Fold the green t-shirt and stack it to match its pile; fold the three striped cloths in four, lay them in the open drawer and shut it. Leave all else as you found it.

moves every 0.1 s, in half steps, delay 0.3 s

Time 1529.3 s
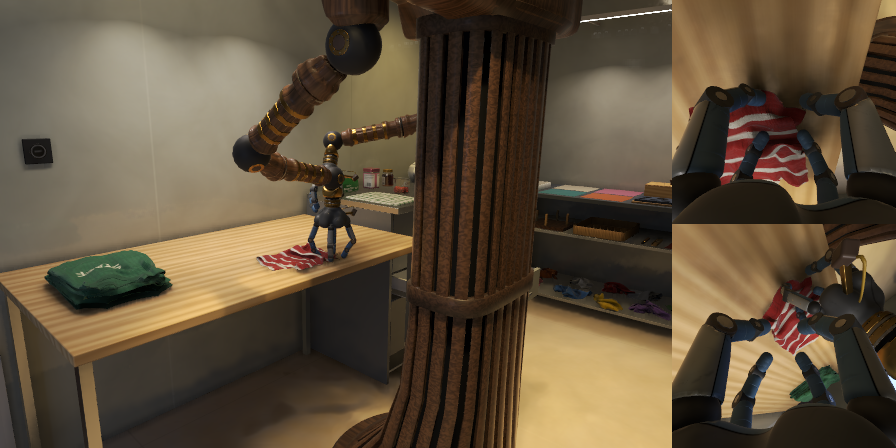C514 R489592704487589456440458432059t500461679i539500679m500539679r461500679e598504720 L497629672499600500600501493072t500544679i548501680m500452680r456500679e440530589

R508498489504510498500 L486458478500520497500
R512498484507514497500t500498500i502500500m500502500r498500500 L478468469501528496500t500502500i501499500m499499500r498500500
R516498482508516496500i501500500r499500500 L475472465500532497500e465472477
R516498482506516495500i502500500r498500500 L475472465500532497500t500502500i502500500m500499500r498500500e465468480
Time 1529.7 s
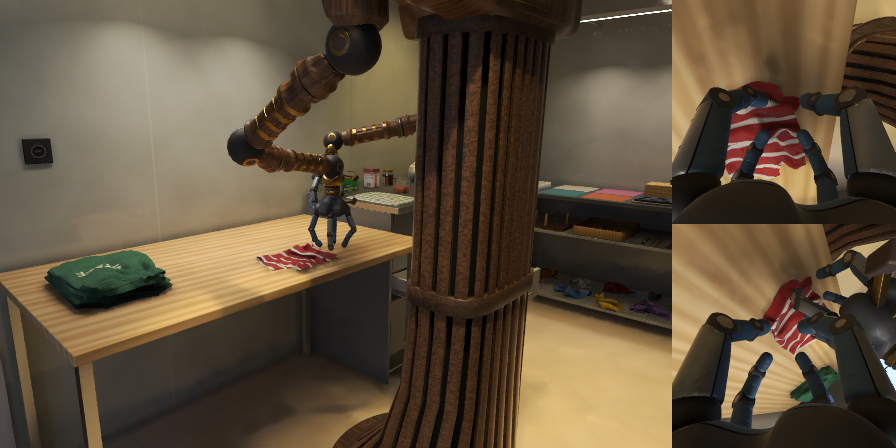C514 R489592704487589457439459433059t500461679i540500679m500540679r460500679e599504720 L496617672500600500600500490068t500544679i544501679m501456679r456500679e436525589

R514498483505516496500i501500500r499500500 L476470468501532496500m500499500e466472478
R514498483505514496500t500499500i502500500m500501500r498500500 L476470468500532497500i502500500m500498500
R514498483505514496500i501500500r499500500 L477470467500530497500t500501500r499500500
R513498482505516496500t500498500i501500500m500502500r499500500 L476472468500530497500t500501500i502500500m500498500r498500500
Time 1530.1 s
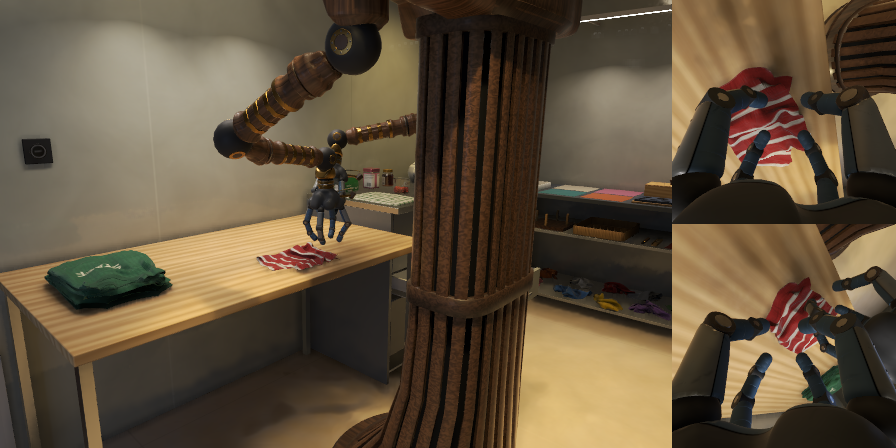C514 R492592701485592463430464439063t500459679i541500679m500541679r459500679e604503720 L491610665502600501594498467071t500546679i545500679m500455679r454500679e428519583

R513498482507516497500i501500500r499500500e509490501 L477472467500532497500t500501500
R514498483508516496500t500498500m500502500 L477470467500532497500t500502500i502500500m500498500r498500500
R514498483506516495500i501500500r499500500 L476470468501532496500
R513498482505514496500i502500500r498500500 L474470467501530496500t500502500i502500500m500498500r498500500e473466476
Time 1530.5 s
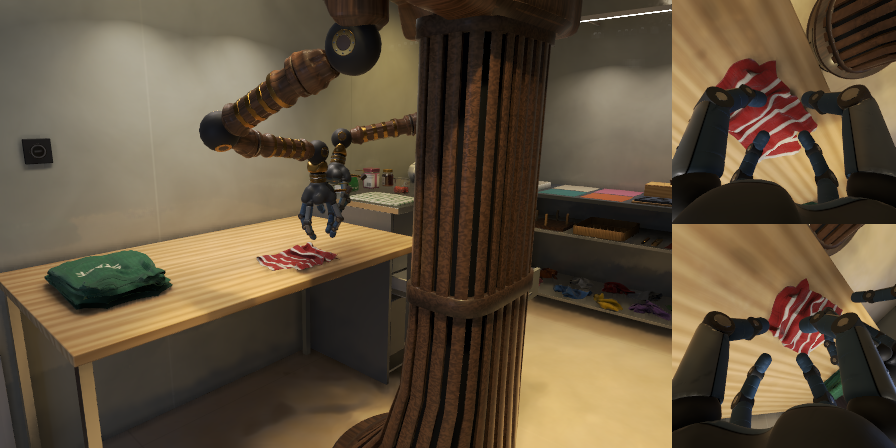C514 R495592698483594469422468446065t500458679i543500679m500542679r457500679e608502720 L486604658504600500584496445074t500547679i547500679m500453679r453500679e420513577

R513498482505514496500 L476470468498530496500
R514500480503516495500t500498500i502500500m500502500r498500500 L474476467500532497500t500502500i502500500m500498500r498500500
R514502473501520491500 L471486462502532497500t500501500
R512502466500522490500t500498500i502500500m500502500r498500500 L471494458505530496500t500502500i502500500m500498500r498500500
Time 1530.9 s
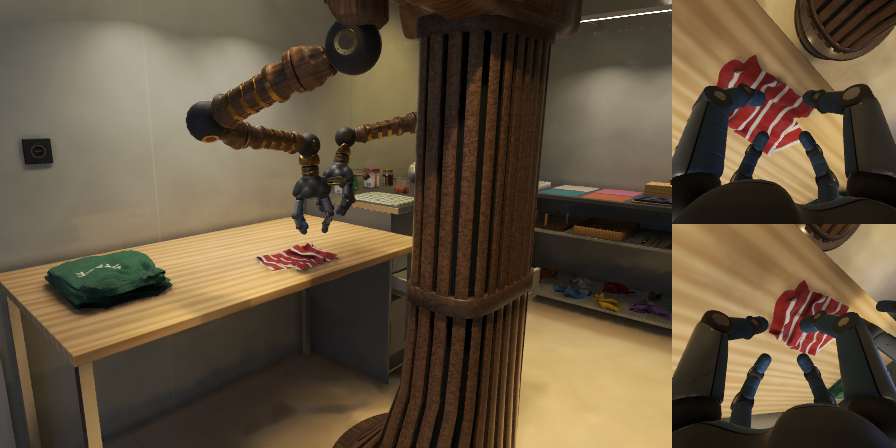C514 R498592695483595476415473455069t500456679i544500679m500544679r456500679e611500720 L481597651507600500567495426078t500549679i549500679m500451679r451500679e414506570

R511502464500520490500e487502501 L468496458507530497500
R513502465500520490500t500498500i502500500m500502500r498500500e484500501 L467498460505530496500t500502500i502500500m500498500r498500500
R513504468500520490500 L469498461505530496500
R512504466498520489500t500498500i502500500m500502500r498500500 L469498461505530496500t500502500i502500500m500498500r498500500e481478450
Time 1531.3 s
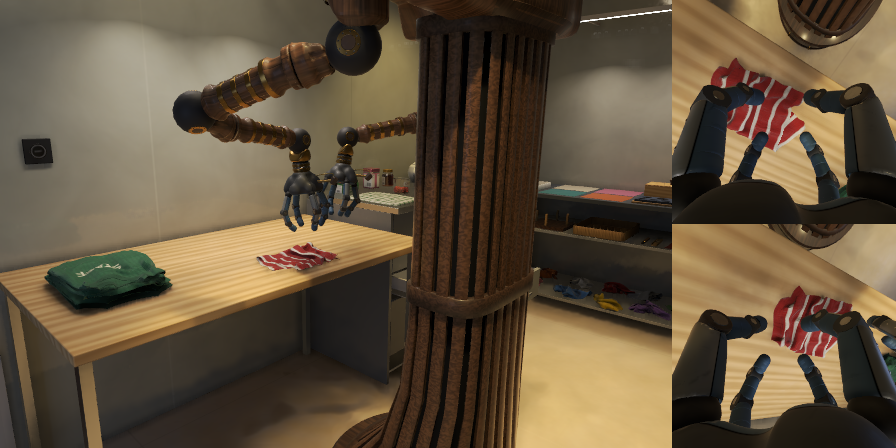C514 R501592690485597480408479468072t500454679i546500679m500546679r454500679e612500720 L475594643510600500547496412082t500551679i551500679m500449679r449500679e409501561

R512502466498522489500 L468496458505530496500e483474451
R513502465500522490500t500498500i502500500m500502500r498500500 L467496460507530497500t500502500i502500500m500498500r498500500e485478448
R513504465500520490500 L467498460507530497500e489480450
R511502474499516492500 L477498467505524496500
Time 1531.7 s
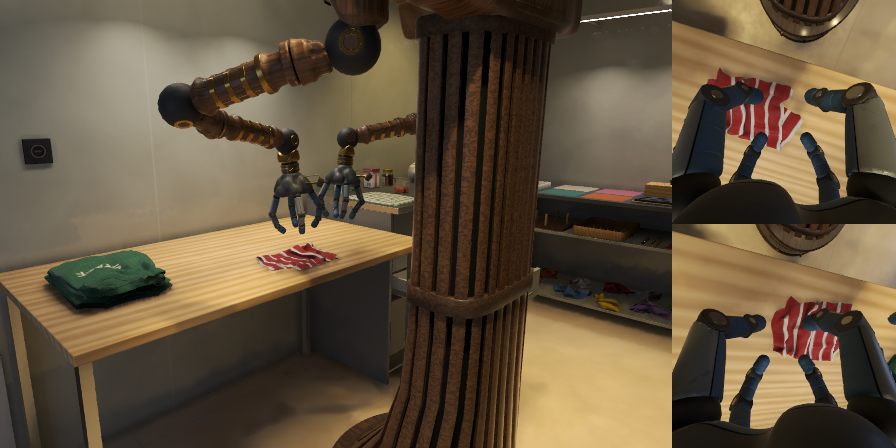C514 R503593684489598481403485481075t500452679i547500679m500547679r453500679e610501720 L469594636512599502527499404085t500553679i552500679m500448679r447500679e404497549

R508500486 L490498483501512498500
L498498496
hold
R500500500
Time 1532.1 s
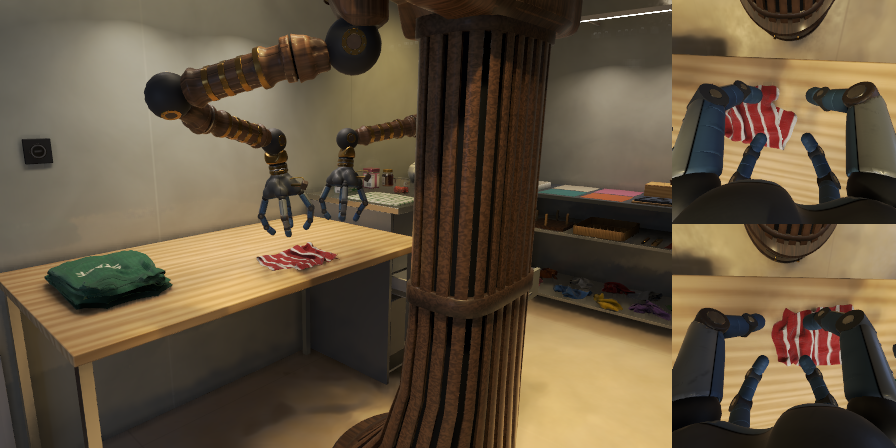C514 R506594677494598482400493499079t500450679i549500679m500549679r451500679e608503719 L461593627516599504503504400089t500555679i554500679m500446679r445500679e402492537

hold
hold
R500498497
hold
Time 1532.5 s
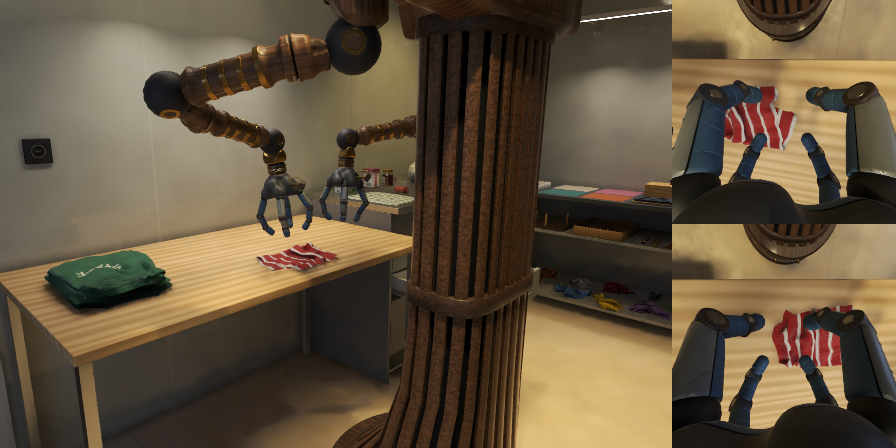C514 R506594677494598482400494499080t500450679i549500679m500549679r451500679e608504719 L461593627516599503501503400090t500555679i555500679m500445679r445500679e402492537

hold
R499510502502500501500t500501500i499500500m500498500r501500500 L509514509500500503500t500498500i497500500m500503500r503500500
R499520504502500504500t500504500i496500500m500496500r503500500 L516528519500500507500t500496499i493500498m500507498r507500498
R499522504501502506500t500504499i494500499m500494499r505500499 L518532523499500509500t500485496i478500493m500522493r522500493
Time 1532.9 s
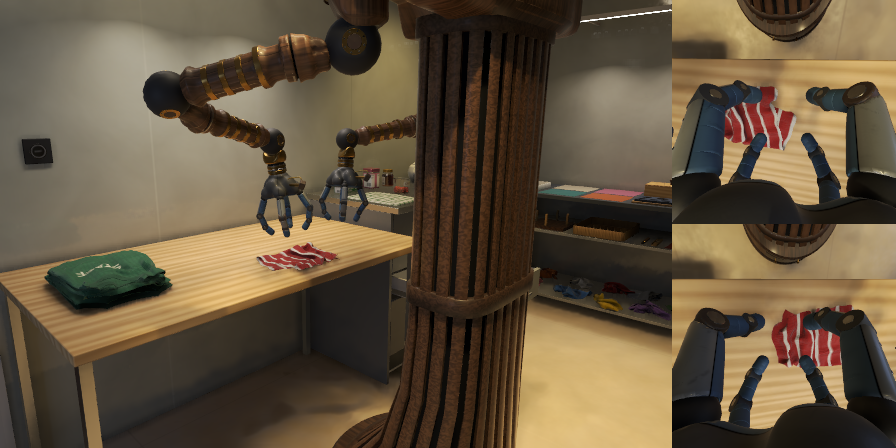C514 R506594676494598482400494499080t500450679i549500679m500549679r451500679e608504719 L461593626516599503501503400090t500555679i555500679m500445679r445500679e402492537

R498520506501502506500t500510497i485500496m500485495r514500496 L518532523499500509500t500496500i496500500m500504500r504500500
R499520504504500505500t500503500i497500500m500498500r503500500 L518532520499500509500t500498502i499500502m500501502r502500502
R499520504504500505500t500506499i492500498m500491498r508500498 L516532519499500509500t500500502i502500503m500498503r498500503
R498520503502500504500t500498502i503500502m500503502r498500502 L516532519499500509500t500497501r502500501e516516550
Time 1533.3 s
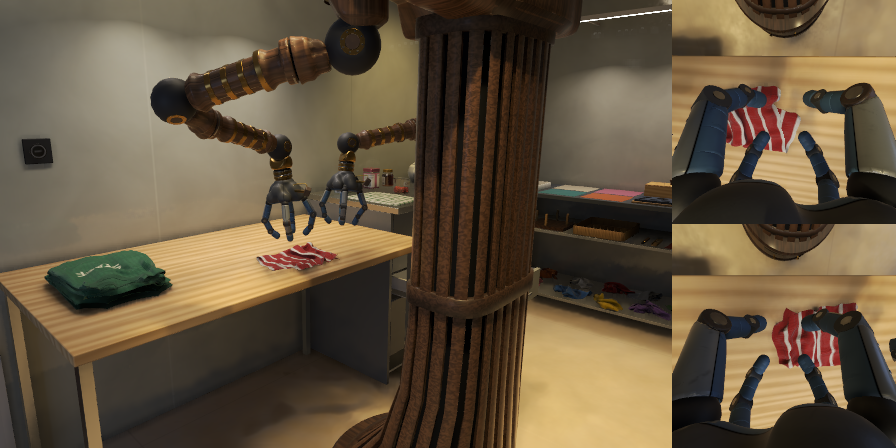C514 R506599677491598482400491500072t500454679i545500679m500545679r454500679e609506718 L464599631511599503501502400068t500546677i542500676m500458676r458500676e403495544

R498520503502500504500t500502499i496500499m500497499r503500499 L518532520499500509500t500495500i495500500m500505500r505500500e517514552
R498520503502502504500t500509497i487500496m500488496r513500496 L517530522499500509500t500495500i496500500m500504500r505500500
R498522506502502504500t500504500i498500501m500499501r502500501 L517532522500500507500t500495500i496500500m500504500
R497528505501500506500t500504500i495500499m500494499r505500499 L513536516499500504500t500494498i492500497m500508497r509500497
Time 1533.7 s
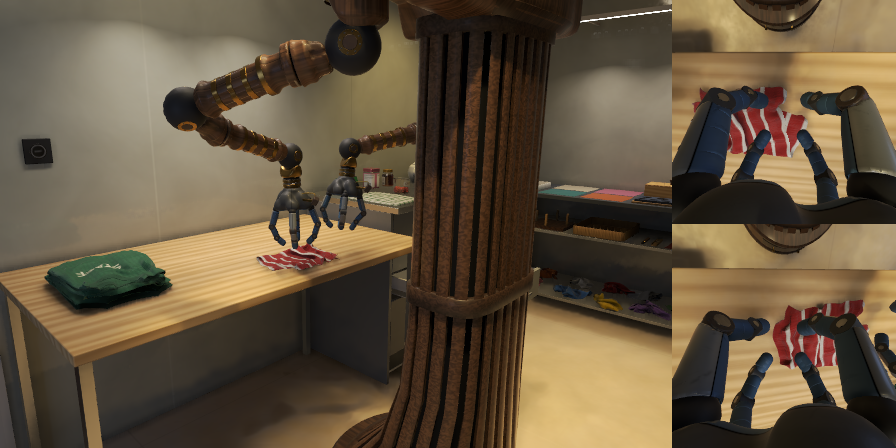C514 R505603679488598484401488499059t500459678i538500677m500538677r461500677e611509717 L467606635505600501501501400069t500545679i544500679m500456679r457500679e406500554

R495534504499500504500t500496502i505500503m500505503r495500503 L511540513t500487495i482500493m500518493r518500493
R492536504498500503500t500498501i502500501m500502501r498500501e493518493 L510542510t500498499i498500499m500502499r502500499
R491534506498500503500t500505498i492500497m500492497r508500497e492514494 L509540509t500495498i494500498m500506498r506500498
R496520502t500501501i501500501m500501501r500500501 L507524505t500506503i510500504m500491504r490500504
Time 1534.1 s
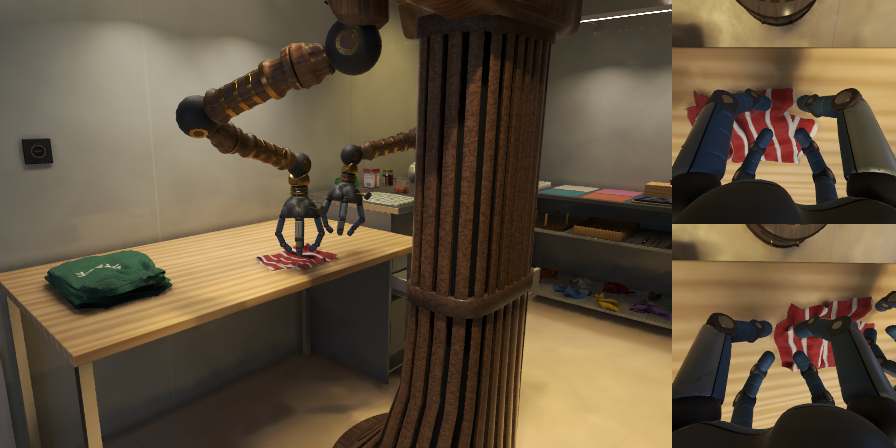C514 R504610681485598484401485500050t500464678i533500677m500533677r466500677e612512715 L470615640500600499501499400055t500538678i536500677m500464677r464500677e411504563

Rt500502499i496500499m500497499r503500499
Rt500507497i490500496m500490496r510500496 L500498497i507500503m500493503r492500503
R500498497t500500501i504500501m500503501r497500501
L500500497i501500501
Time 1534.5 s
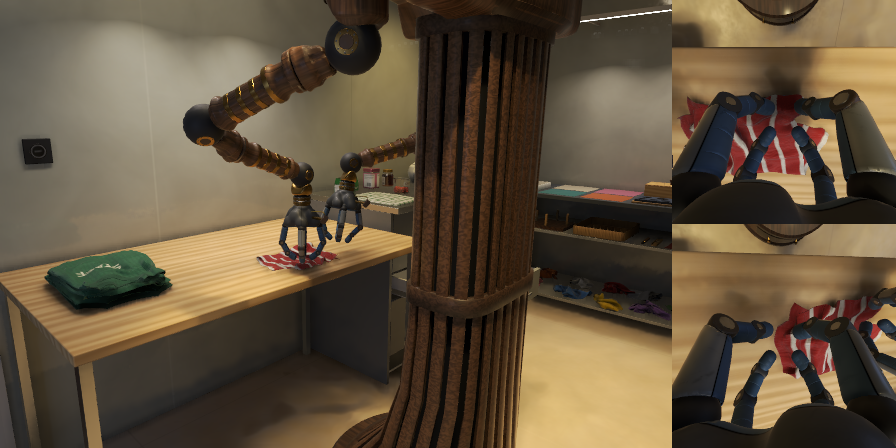C514 R503616682483597483401483500047t500465678i532500677m500532677r468500677e612515714 L472622642500600499501499400048t500535677i533500676m500467676r468500677e414510566

L501508498
Rr496500502 L501516498
Ri501500501m500502501 L502520497
L502520497e505508506
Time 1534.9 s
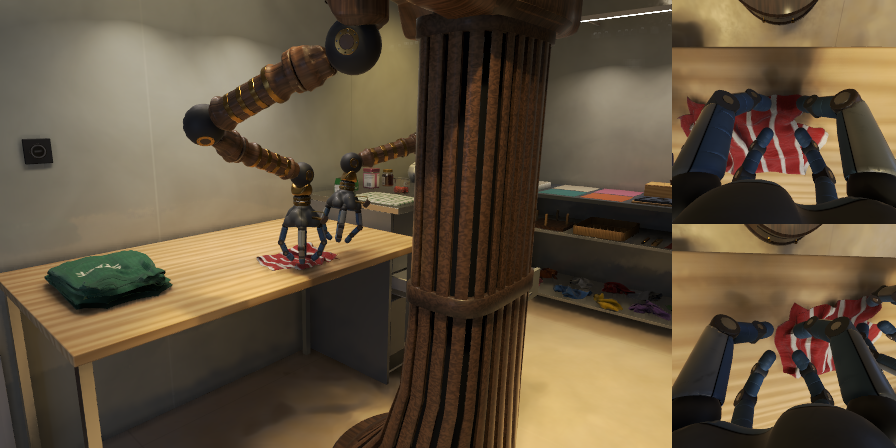C514 R503616682483597483401483500048t500465679i534500678m500533678r467500678e612515714 L472622642500600500501500400056t500538679i538500679m500462678r462500679e414510566

L502520497
L502518497
L502510497
L500502497
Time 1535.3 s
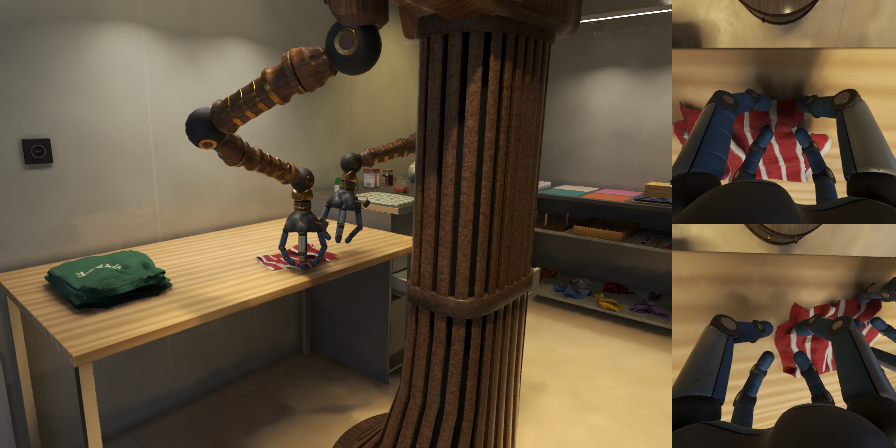C514 R503616682483597483401483500051t500465679i536500679m500536679r464500679e612516714 L472627642500600500501500400056t500538679i539500679m500462678r462500679e415512567

hold
Lm500499501
hold
L500504497
L500508497
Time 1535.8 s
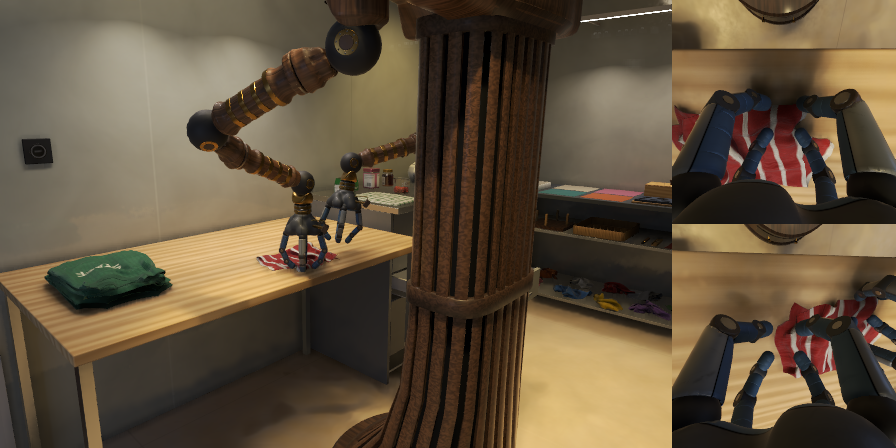C514 R503616682483597483401483500052t500465679i536500679m500536679r464500679e612516714 L472629642500600500501500400056t500538679i539500679m500462679r462500679e416513567

hold
L500506497m499497501
Lm499497502
hold
Lt500498500i497499500m500499501r502500500
L501506496t500495499i492499498m500505499r507500498
